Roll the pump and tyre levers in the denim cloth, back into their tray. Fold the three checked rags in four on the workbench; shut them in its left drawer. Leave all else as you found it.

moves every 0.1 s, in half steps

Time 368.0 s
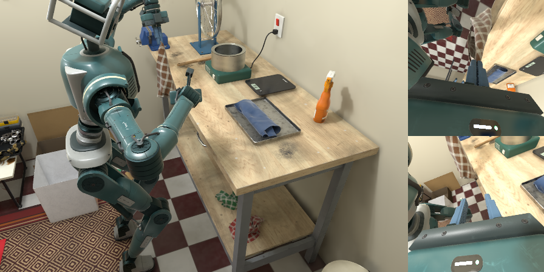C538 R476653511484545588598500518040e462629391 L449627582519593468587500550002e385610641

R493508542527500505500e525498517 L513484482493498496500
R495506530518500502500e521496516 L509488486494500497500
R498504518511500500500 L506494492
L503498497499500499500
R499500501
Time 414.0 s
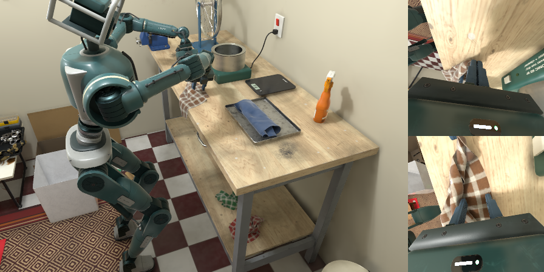C538 R488694595480592533594508534042e486622505 L480686621517590460593500538002e396624643

R499504499
hold
hold
R499502499499500499490
R501498499502500496490
R506492500503500492490
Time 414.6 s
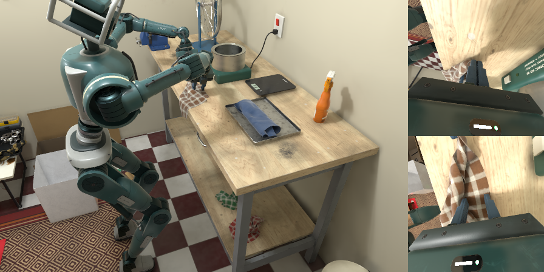C538 R488694594482593533594506534033e486621505 L480686621517590460593500538002e396624643

R510488499503500489500
R519488493500500492500
R527492488494502494500
R531494484492502497500
R529496484493502498503
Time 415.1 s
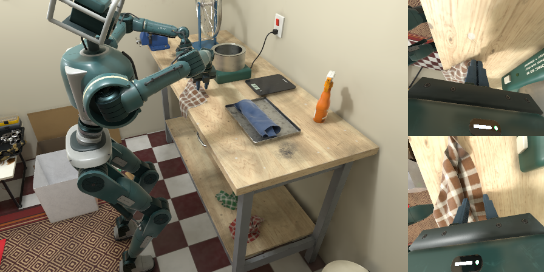C538 R494691592489594531594500534032e486618504 L480686621517590460593500538002e396624643

R524498479493502498500e500490494
R522498474493502498500
R519498471494502497500
R516500468494502497500
R513502471493502498500
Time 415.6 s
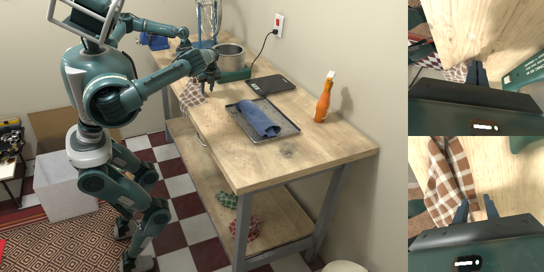C538 R500691585491596526595500532035e488615501 L480686621517590460593500538002e396623643

R513506473493502498500
R507510482496500498500
R503510492
R500508497
R500506500
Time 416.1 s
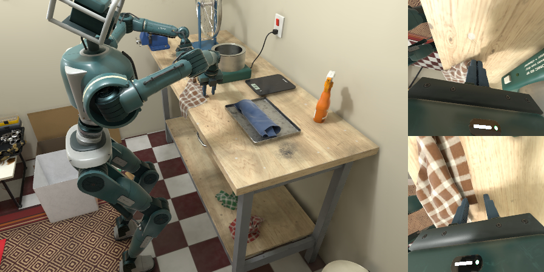C538 R502693581492597523595500531035e489614499 L480686621516590460593500538002e396623643

hold
hold
hold
R500502500499500499500
R500502500496500498500
R500504503493500498500
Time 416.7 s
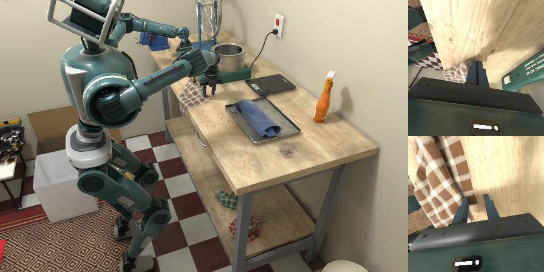C538 R502693581493597522595500531035e489615500 L480686621516590460593500538002e396623643

R500506503492500497500
R500506503493500498500
R501502501496500498500
R501502501
hold
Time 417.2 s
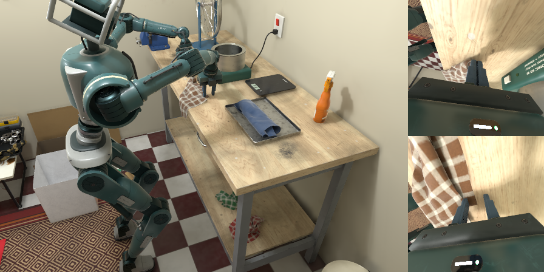C538 R502694581495598517595500531035e487616503 L480686621517590460593500538002e396623643

R500500500
hold
hold
R500502500
hold
R500502500
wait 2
R500502500500500500495
hold
R500502500500500500495
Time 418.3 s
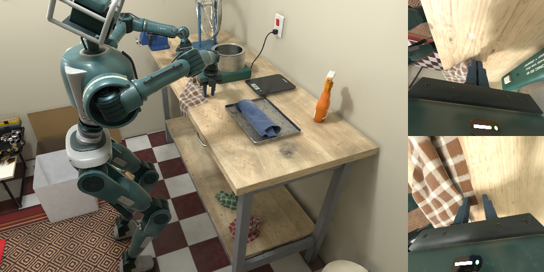C538 R502695581494598517595500531030e487616503 L480686621517590460593500538002e396623643

hold
R501502501499500499495
hold
R500502500500500500495
hold
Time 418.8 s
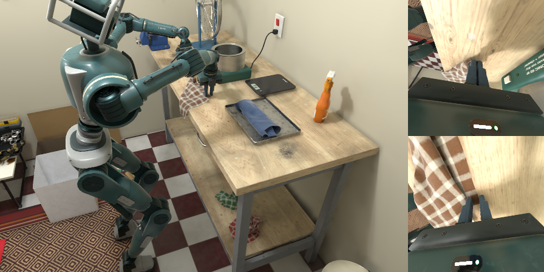C538 R502695581495599516595500531016e486616504 L480686621517590460593500538002e396623643

R501502499500500500495
hold
R501502501500500500497
hold
R500502500501500499497
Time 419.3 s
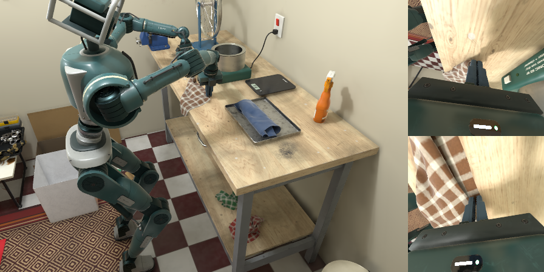C538 R502695581494599516595500531005e486616504 L480686621517590460593500538002e396623643

hold
hold
hold
hold
hold
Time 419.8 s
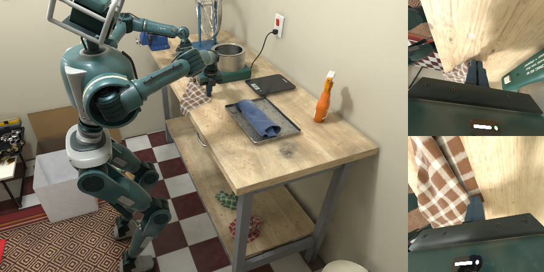C538 R502695581495598517595500531000e487616503 L480686621517590460593500538002e396623643

hold
hold
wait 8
R501502501497500506500
R501502501495500513500
R500502500495500515500
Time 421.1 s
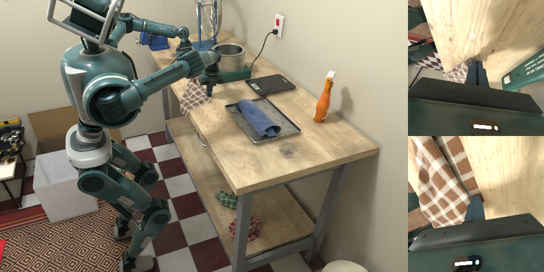C538 R502695581490598515595505531000e486619504 L480686621517590460593500538002e396623643

R499500499494500514500
R500500500496500510500
hold
R499502501
hold
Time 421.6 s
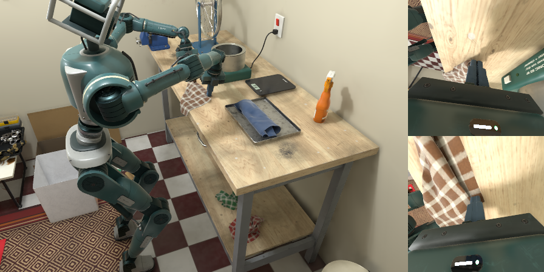C538 R502695581483598512594512531000e485622506 L480686621517590460593500538002e396623643

hold
hold
R499502499501500499536
hold
R499500499
R497500497500500497500
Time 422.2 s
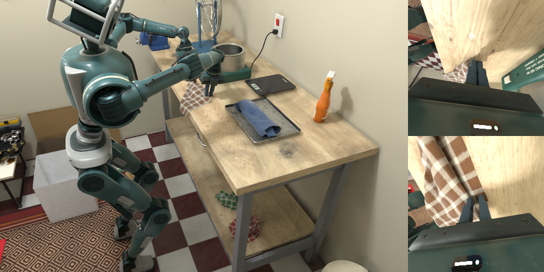C538 R501694581484598513594512531018e486621506 L480686621517590460593500538002e396623643

R496502498502500496500
R497502497
R499502499500500497500
R499502499
hold
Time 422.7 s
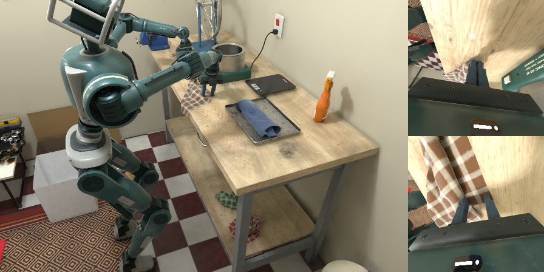C538 R500694581487598513595508531036e486619504 L480686621517590460593500538002e396623643

hold
hold
R500502500502500496500
R500504500503500492500
R500504500504500490500
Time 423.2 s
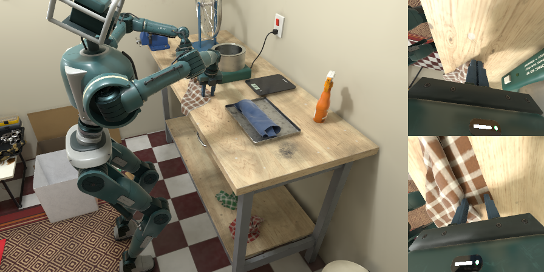C538 R500695581490598515595505531036e487617504 L480686621517590460593500538002e396623643

R500504500504500490500
hold
hold
hold
R500504500496500498500
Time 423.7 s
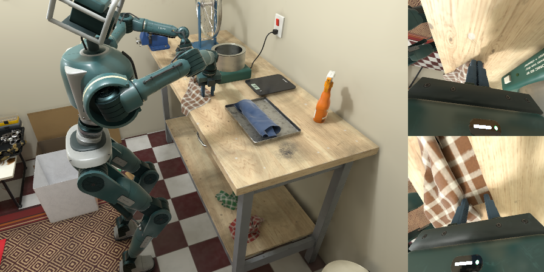C538 R500694581494598516595500531036e487615502 L480686621517590460593500538002e396623643

R499506501490500496500e493514515
R499506501483500494500
R500506500480500494500e481526532
R500506500483500494500
R500506500487500495500
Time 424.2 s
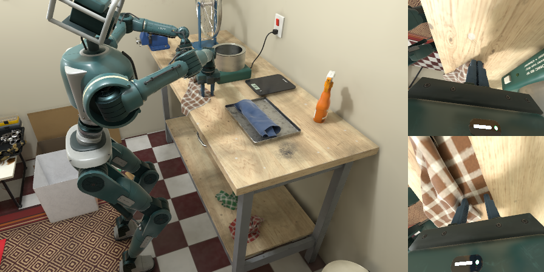C538 R500695581499600503595500531036e483620509 L480686621516590460593500538002e396624643

Re494516511
R500504500499500499500
hold
hold
R499504501500500500495
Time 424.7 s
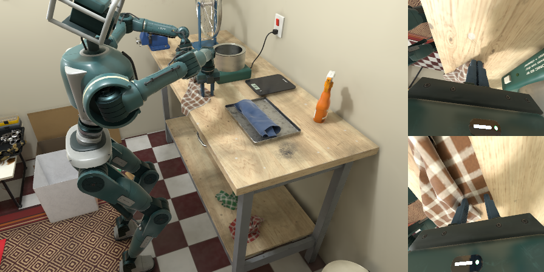C538 R500695581500600500595500531036e482621510 L480686621517590460593500538002e396624643

hold
R501504501500500500495
hold
R501504501500500497495
hold
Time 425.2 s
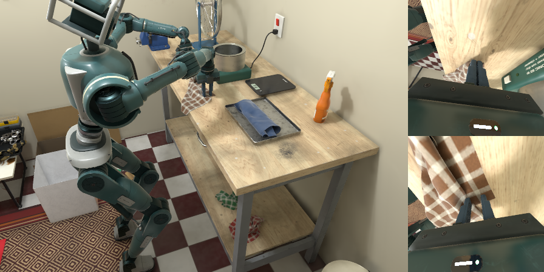C538 R500695581500600500595500531023e482622510 L480686621517590460593500538002e396624643

R500504500500500500495
hold
R501504501501500499495
hold
R503504500500500500496
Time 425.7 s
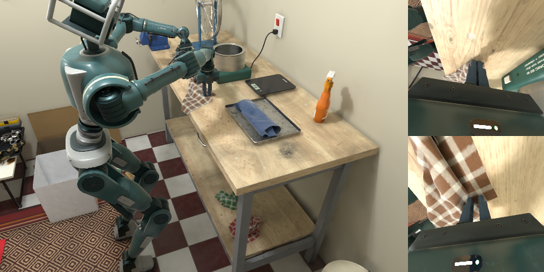C538 R500695581500600500595500531013e482621510 L480686621517590460593500538002e396624643

hold
R501504501500500500497
hold
R500504500501500499497
hold
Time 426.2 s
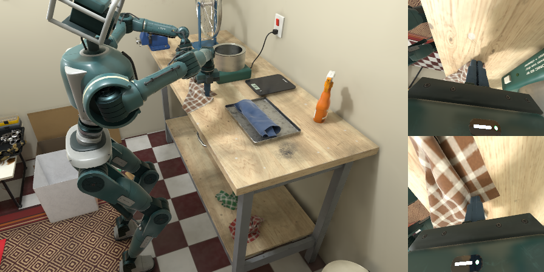C538 R500695581500600500595500531000e482621510 L480686621517590460593500538002e396624643

hold
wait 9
R503502503500496500500
R506498503501494501500
R507494504501492501500
R510490504501490501500
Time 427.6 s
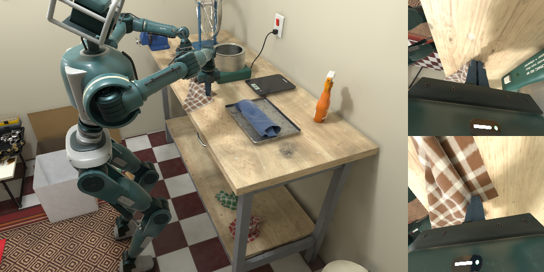C538 R501694581500600501594500535000e482622510 L480686621516590460593500538002e396624643

R507488504503492500500
R506492503503494500500
R504496502500496500500
hold
hold
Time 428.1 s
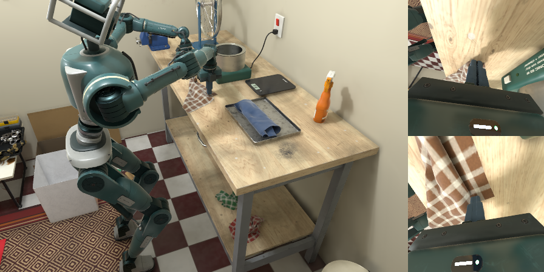C538 R502692582499600501592500540000e482622511 L480686621517590460593500538002e396624643

hold
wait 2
R501500501501498501537
R504498504504496504500
R508498506510492507500
R511498506513488510500
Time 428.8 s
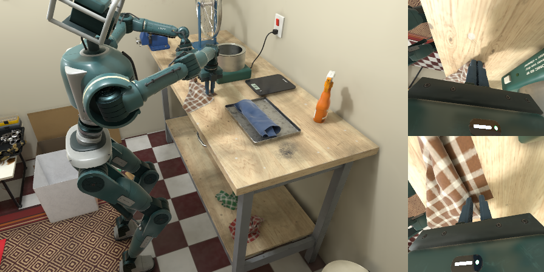C538 R503692583496600505590501543020e483623510 L480686621517590460593500538002e396624643

R515496507512486513500
R515494510515484516500
R511498509515484513500
R510502507513488510500
R506504506506494506500
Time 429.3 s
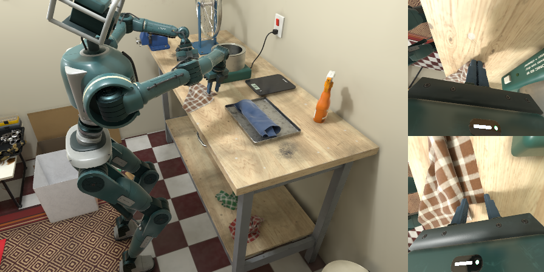C538 R507691585483597517583506555037e484628509 L480686621517590460593500538002e396624643

R501506501501498501500
R500506500
R503506500
R501506501
hold
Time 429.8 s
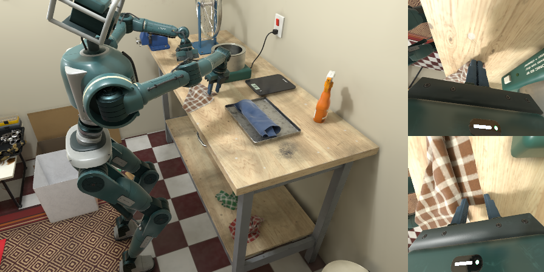C538 R507693585482597517583506556037e483630510 L480686621517590460593500538002e396624643

hold
hold
hold
R503500500
R504502502
R503504503
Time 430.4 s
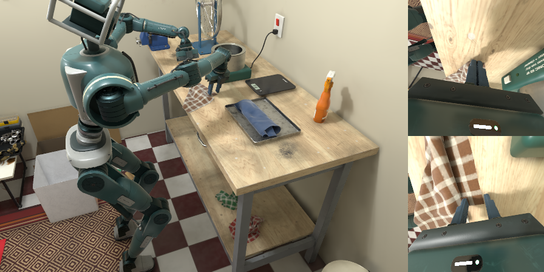C538 R508693586482597517583506556037e483630510 L480686621516590460593500538002e396624643

R503504503
R501506501500498500500
R501506501
R501506501
R501504499
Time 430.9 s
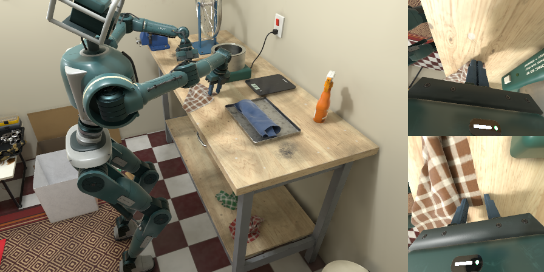C538 R508694586482597517582506557037e481632512 L480686621517590460593500538002e396624643

R501504499
hold
hold
R501506499499500501495
hold
R499506499499500501495
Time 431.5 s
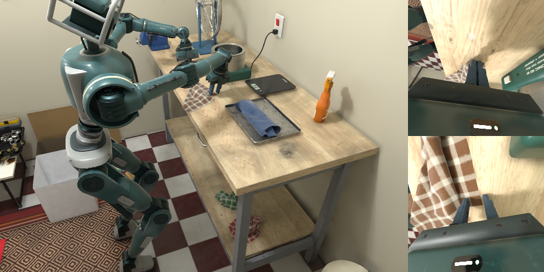C538 R508695586482597517582506557032e481632512 L480686621517590460593500538002e396624643

R497504497499500501495
R497504497499500501495
R497504497499500501495
R499504499499500501495
R499504499499500501495
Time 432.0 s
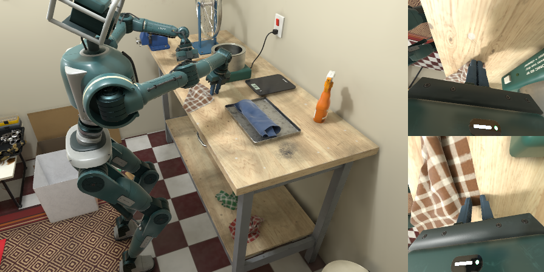C538 R508695586481597517582506557020e481632513 L480686621517590460593500538002e396624643

R497504500500502500495
R497504500500500500495
R497504500500500500495
R500504500
R501504499500500500497
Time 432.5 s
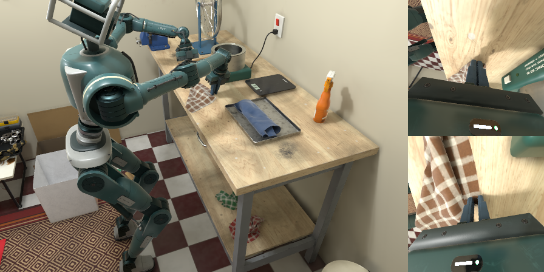C538 R508695586482597517583506556011e482632512 L480686621517590460593500538002e396624643

hold
R501504501500500500497
hold
hold
hold
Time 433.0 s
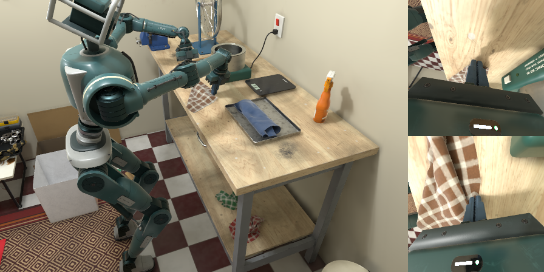C538 R508695586481597517582506556002e481632512 L480686621517590460593500538002e396624643

hold
R500504500500500500505
hold
hold
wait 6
R499498499 L500496500
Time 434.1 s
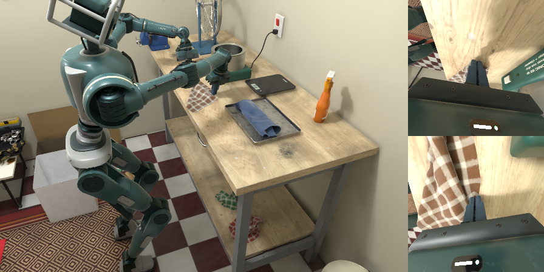C538 R508695586481597517582506556002e482632512 L480686621517590460593500538002e396624643

R497490497503502500500 L500490500
R492476494506506500500 L499482501501502501500
R486462491506506500500 L496476501
R485454490507508502500 L496470501503502500500e496482498
R483450491508508500500 L496466501503504500500
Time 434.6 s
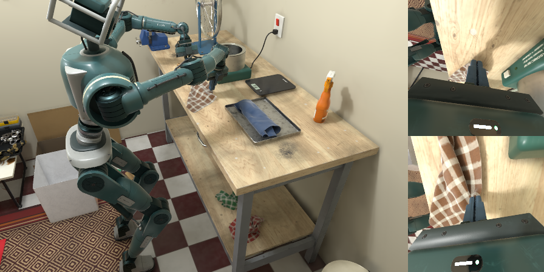C538 R505686584483596523586503552002e489624502 L479680621516591461593500537002e395621643

R483450488508508500500 L497464500
R483450488508508500500 L497464500501502501500
R483446488507508502500 L496460501501502501500
R483444488507508502500e505454468 L497456500501502501500
R483442488504506502500e501456472 L496452498
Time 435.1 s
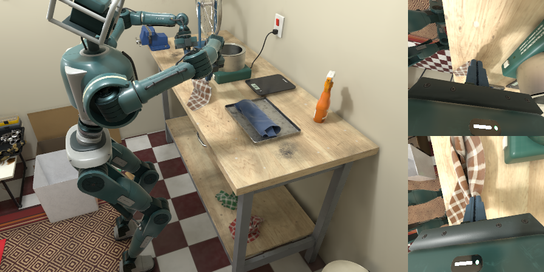C538 R501673581485594531589500546002e493612491 L478670622514591462594500535002e395618643

R483438488503506503500 L496444496
R485434487503506503500 L496440496
R485436487503506503500 L496440493
R483436488504506502500 L496440493
R483436488503504500500 L496440496
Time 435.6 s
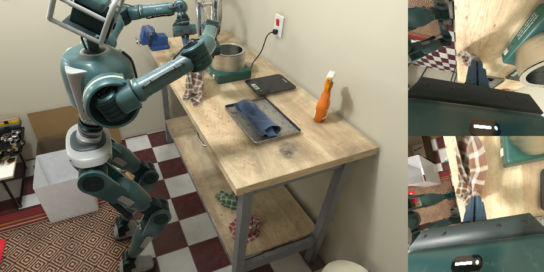C538 R496653577485592535592500540002e492602484 L476652620514591462594500535002e394614642

R485434487501504501500 L496440496
R486438488503506503500 L496442496e504478493
R487440490503506503500 L496444496e503474492
R487446490501504501500 L497450494
R490460493501502501500 L499464496
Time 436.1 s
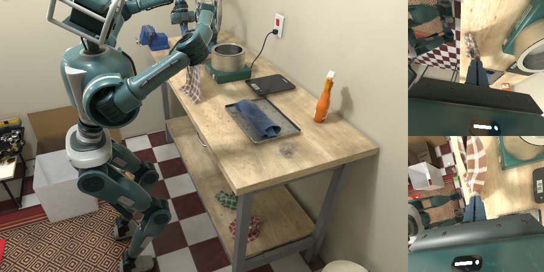C538 R492638574485592537593500536002e489594480 L475638619514591462594500535002e395608640

R496478496501502501500 L499478499
R499490499
hold
hold
L500500500
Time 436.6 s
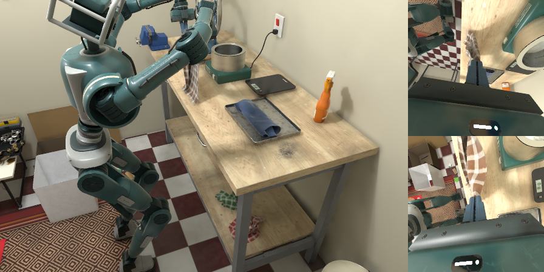C538 R492635574485591538594501535002e489593479 L475635619514591462594500535002e396607640

hold
hold
hold
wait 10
R501498499 L499500501
R502498496500502497500 L498498504
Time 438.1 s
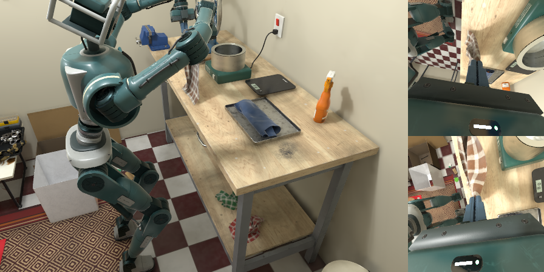C538 R492635574485591538594501535002e489593479 L475635619514591462594500535002e396607640

R502496493 L497496508
R503494492e496490493 L496494510501500499500
R503496494 L497494508
R502498496 L498496504
L500498503500502500500
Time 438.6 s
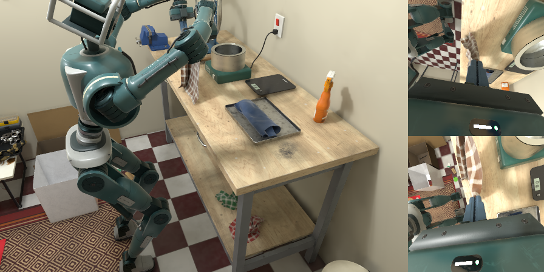C538 R492634572487591538594500534002e488591477 L474634621514592462594500535002e395607640

hold
hold
hold
hold
hold
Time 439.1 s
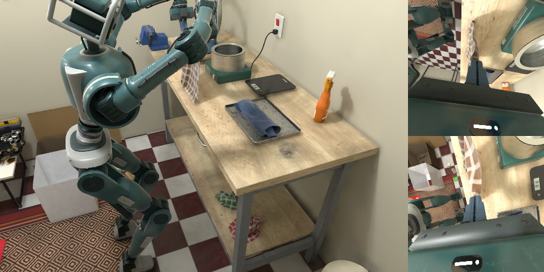C538 R492634572487591538594499534002e488591477 L474634621514592462594500534002e395607640

hold
hold
hold
hold
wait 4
R504498502 L504500502
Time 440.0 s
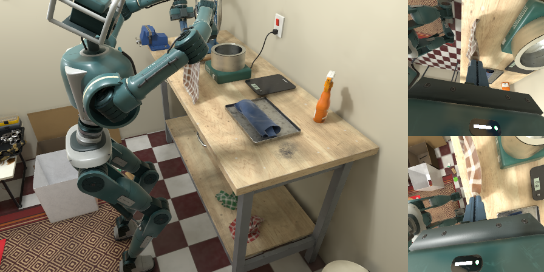C538 R492634572487591538594499534002e488591477 L474634621514592462594500534002e395607640

R511498503 L510500504499500499500
R520500509 L520500509
R528500512497500500500 L529500513497500500500
R535500516 L535500516496500498500
R538500516 L536500518496500498500
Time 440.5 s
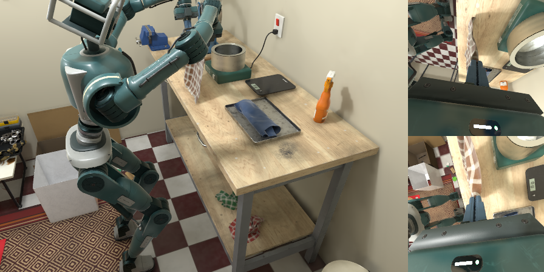C538 R498633574486592537594500534002e488593482 L480633623514591460594500534002e401606639

R538500516 L538498519496500498500
R538500516499502499500 L539498518496500498500
R539498518 L539500518496500496500
R541498519499500499500 L539500518496500496500
R539500518499500499500 L539498518496500498500
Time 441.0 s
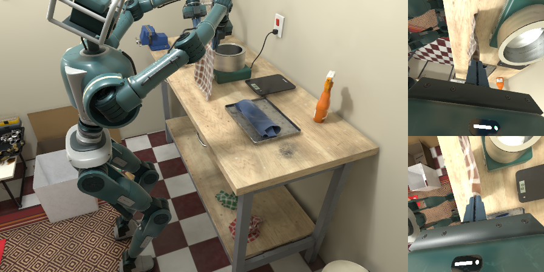C538 R509633579487592536594500534002e486598493 L491633629517588456594499534002e412606635

R538500516 L538500516497500500500
R532504513499500499500 L531504515499498499500
R524508510 L522508512497498497500
R511512506 L511512506
R501516501 L501516501
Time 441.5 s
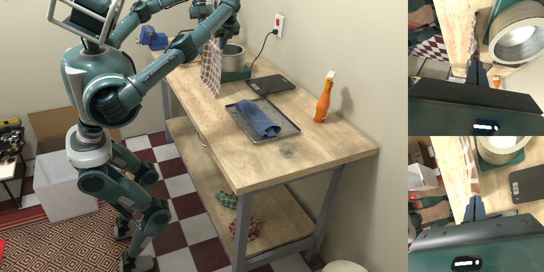C538 R517634583487593535594500534002e481604505 L498634632518587453594499535002e421607631

R493512496 L492514497e487498510
R486508494 L485510495
R480504494 L479504492500500500500
R476502492 L476502490
R475502491 L478502491
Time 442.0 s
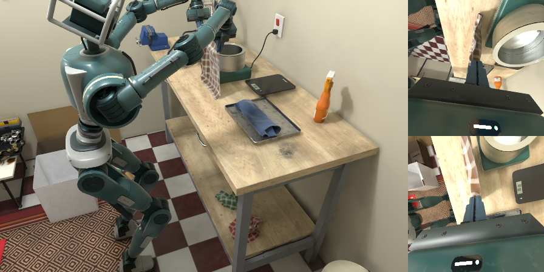C538 R513637581488593535594499534002e486601496 L494637630518587454594499535002e415607634

R476502490 L476502492
R476502492 L475502491
R475502491 L475502491
R475502491 L475502491
R478502491 L475502491
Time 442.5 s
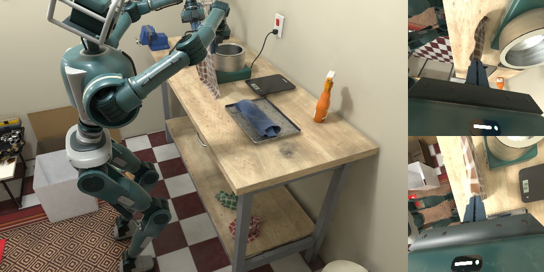C538 R506638579488593535594499534002e488598489 L488638628518587454594499535002e407609638

R479500492e500484483 L478500491
R480500491 L482500493
R486502494 L486502494
R492502497 L492502497
hold
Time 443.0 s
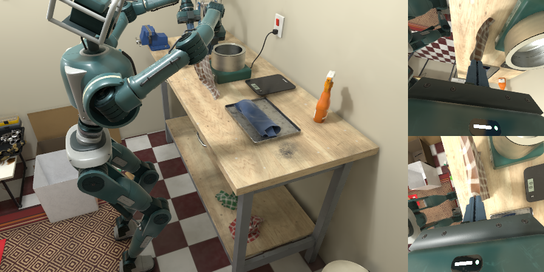C538 R501638577488593535594500534002e488596485 L483638626518587454594499535002e401609640

hold
hold
hold
hold
hold
